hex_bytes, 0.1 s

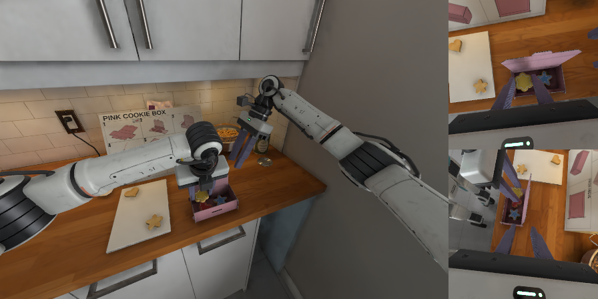R 39 310 434, -39 91 -15, -36 0 93, 40. L -77 378 347, -14 93 34, 93 1 37, 45. Base. Camera 460, 0 52 86, 100 0 0

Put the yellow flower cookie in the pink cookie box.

800800800800800800B047FE809803800800800B8A800800800
